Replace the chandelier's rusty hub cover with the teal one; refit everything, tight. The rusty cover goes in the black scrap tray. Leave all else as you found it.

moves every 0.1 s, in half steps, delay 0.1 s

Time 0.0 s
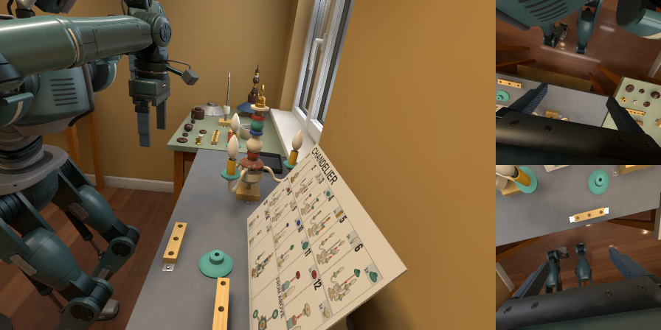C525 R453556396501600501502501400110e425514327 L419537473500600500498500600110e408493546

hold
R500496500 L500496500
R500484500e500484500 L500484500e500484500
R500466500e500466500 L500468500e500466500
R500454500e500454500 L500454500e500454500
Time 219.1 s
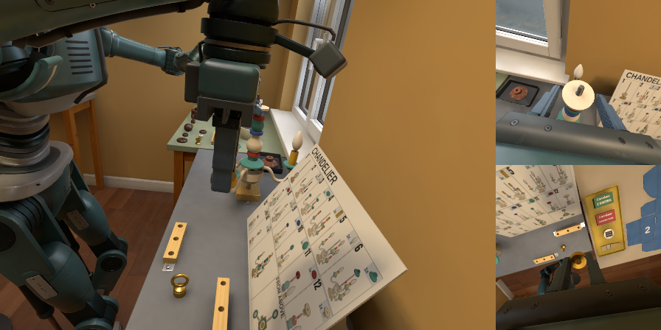C525 R499537319500600500495500400029e437507283 L513546449583556501501500400069e434527514

R500500507500498500500 L414506511
R501498519500492500500 L410516529
R505498538500486500500 L414526545
R509498563500484500500 L426532554
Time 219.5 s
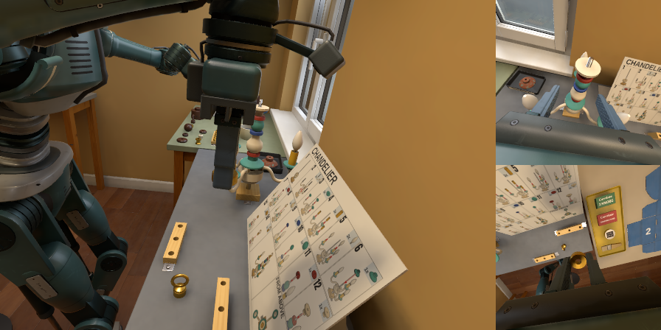C525 R499536323500600500500500400029e439506284 L495549454583555501501500400069e424529523

R510498582500486500500 L442528550
R512496591500486500500e550476531 L463520537
R513496592500486500500 L480512520
R514496594502486499500 L491506509
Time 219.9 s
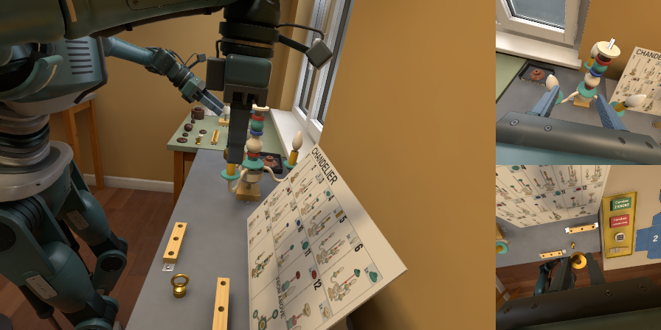C525 R502536341500600500511500401029e450502290 L486553462583555501501500400069e413529530

R512498595500484500500
R512496595500484500500 L500500500
R512496595502486499500
R512496595502486499500
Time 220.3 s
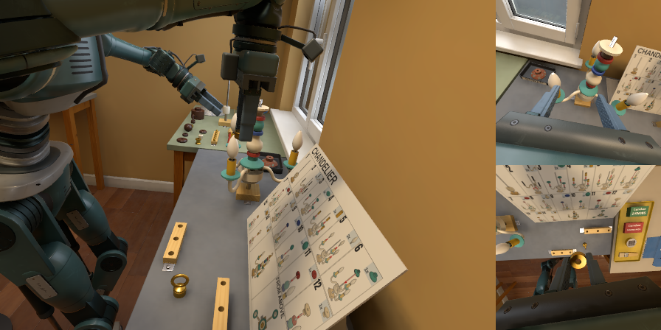C525 R504535362500600500522500402029e462498301 L485553462583556501501500400069e412529531

R512496595500486500500e549482563
R512496595500484500500e546478570
R512496595500484500500
R512496595502484499500
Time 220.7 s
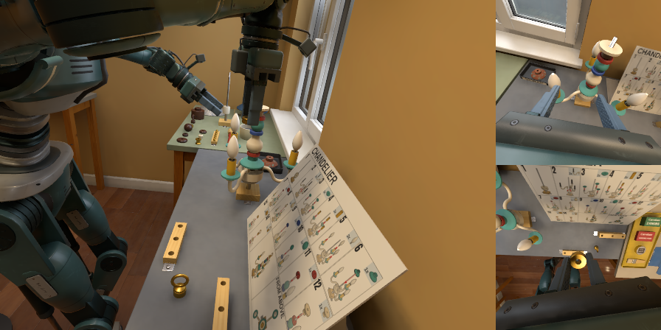C525 R507534384500600499534500406029e473495317 L485553462583556501502500400069e412529531

R512496595502486499500
R512496595502486499500
R512496595500486500500
R512496595500484500500
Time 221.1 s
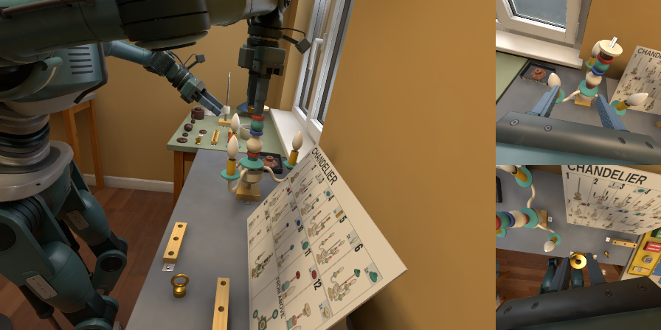C525 R509534402500600500542500409029e479493335 L485553462583556502502500400069e412529531

R512498595502484499500
R512498595502486499500
R512496595500486500500
R512496595500486500500
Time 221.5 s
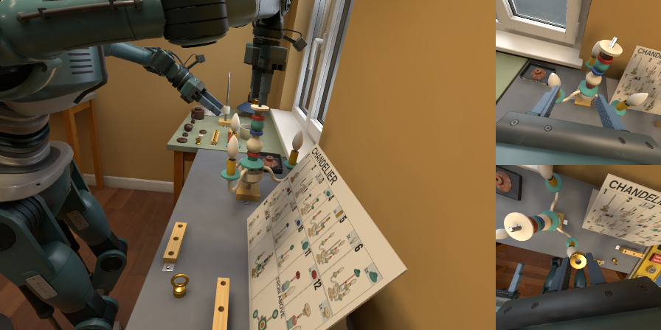C525 R512533423499600500552500415029e482492355 L485553462583556502502500400069e412529531

R512496595500486497500
R512496595500484497500
R511496586502484499500
R510500575502486499500
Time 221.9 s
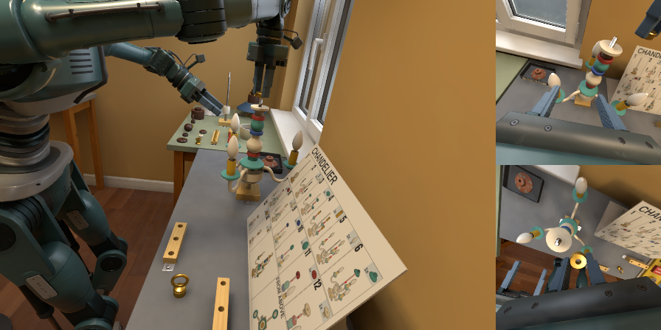C525 R514532443499600500562500421029e478492378 L485553462583556502502500400069e412529531

R508508551502486499500
R504516526500484500500
R503516508500488500500
R501508502
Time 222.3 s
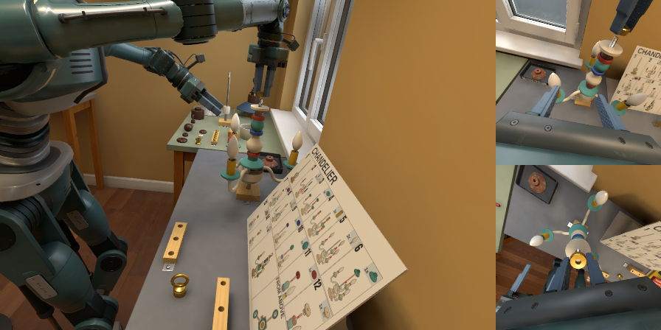C525 R515535450500600500569500428029e474494388 L485553462583556501502500400069e412529531

hold
hold
hold
R499504498
R498510497
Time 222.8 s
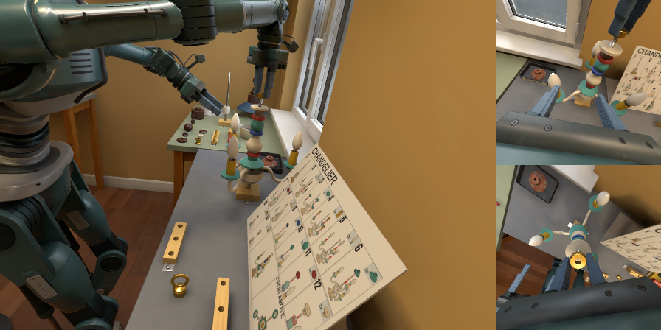C525 R515535450500600500569500428029e475494387 L485553462583556501502500400069e412529531

R499514498
R500514500
R500512500
R499510498
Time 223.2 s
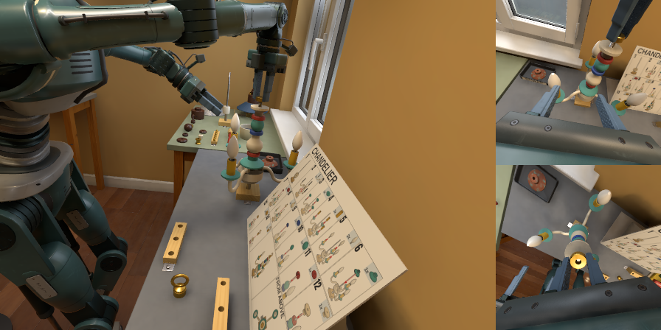C525 R514538450500600500569500428029e475495386 L485553462583556501502500400069e412529531

R499506498
R500504500
hold
hold
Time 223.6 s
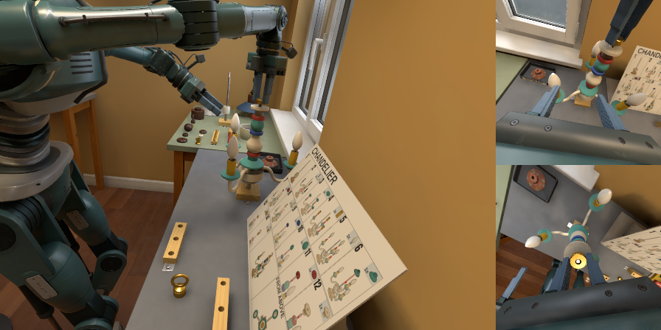C525 R514539450500600500569500428029e476496386 L485553462583556501502500400069e412529531

R500504500
R500508500
R500510500
R500510500500506500500
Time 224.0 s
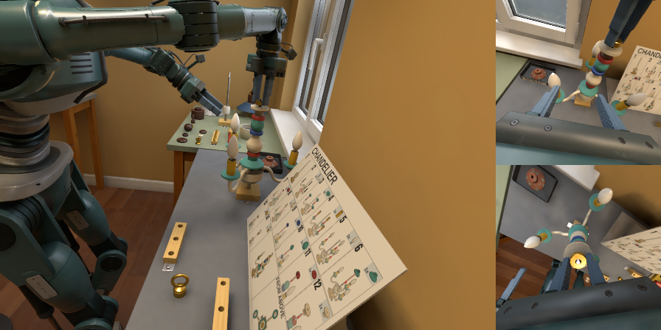C525 R514541450500600500569500428029e476497386 L485553462583556501502500400069e412529531

R500506500499544498500
R500504500499588498500
R500504500499610498500
R499504498499612498500
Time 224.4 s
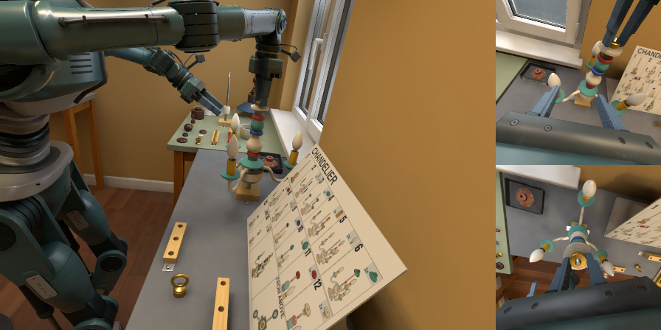C525 R514541450500600500524500403029e476496386 L485553462583556501502500400069e412529531

R500504497499612498500
R500504497499614498500
R500504497497614500500e496492501
R500504497498614501500
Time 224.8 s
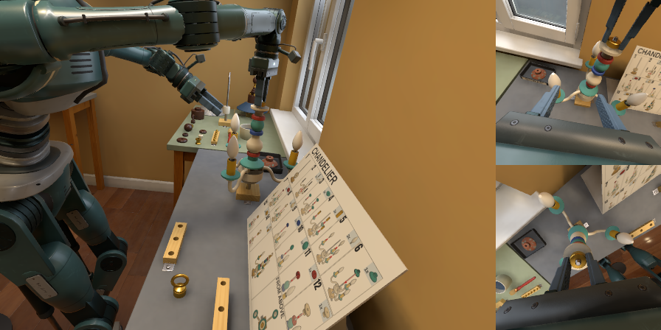C525 R514541450500600500446500416029e476495386 L485553462583556501502500400069e412529531

R500504497500614500500
R499504496497614500500
R499504496497614500500
R499504496497614500500
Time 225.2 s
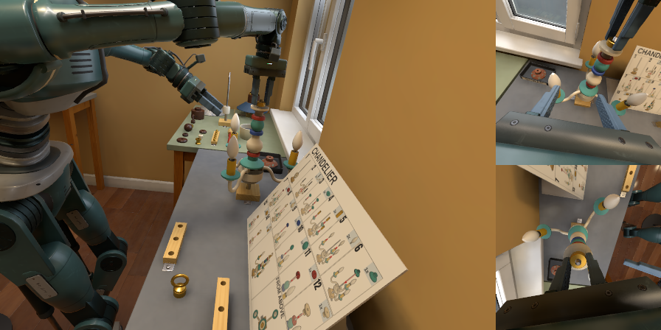C525 R515541450500600500402500482029e475495386 L485553462583556501502500400069e412529531

R499504496498612501500
R496504495499614498500
R496504495497614500500
R496504495498614501500
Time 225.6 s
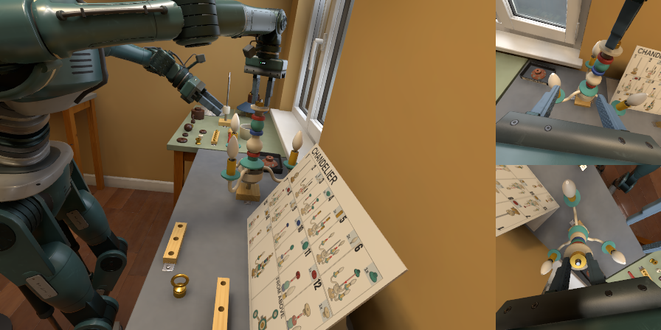C525 R515541450500600501420500560029e475494385 L485553462583556501502500400069e412529531

R496504495498612501500
R496504495498612501500
R495504496498614501500
R495504496498614501500
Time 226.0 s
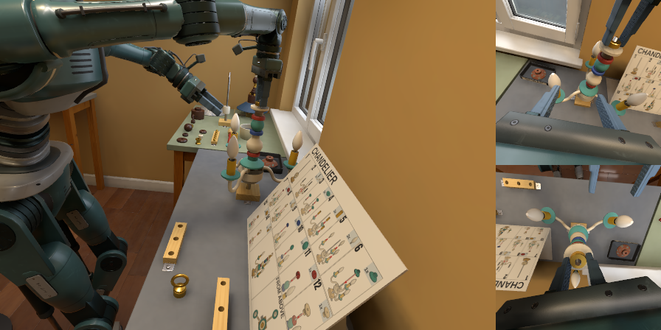C525 R515541450501600501489499599029e475493385 L485553462583556501502500400069e412529531

R496504498498614501500
R496504498498614501500
R496504498498612501500
R496504498498612501500
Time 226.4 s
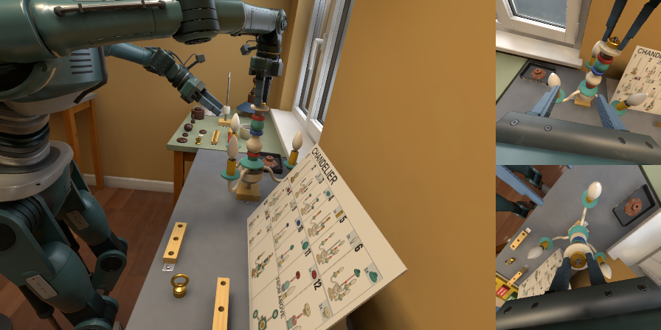C525 R515541450500600501565499576029e475492386 L485553462583556501502500400069e412529531

R496504498498612501500
R497504500498614501500e495492504
R497504500498614501500
R497504500500606500500
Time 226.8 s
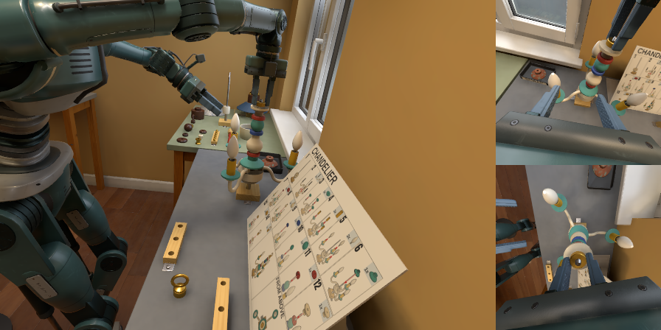C525 R515541450500600500600500504029e474491386 L485553462583556501502500400069e412529531

R497504500498568501500
hold
hold
hold
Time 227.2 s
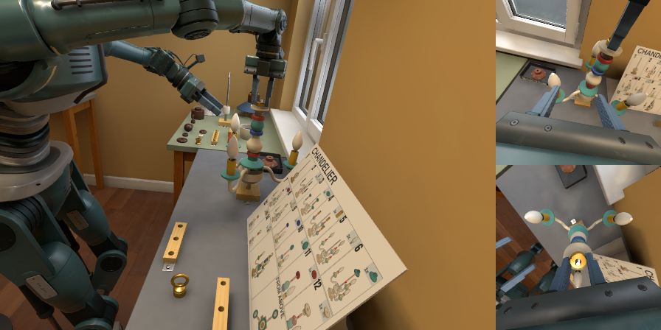C525 R515541450500600500597500475029e474490386 L485553462583556501502500400069e412529531

R500504500500496500510
R501504502500486500509
R501502502500450500500
R501500502498412501500
R500498500498392501500
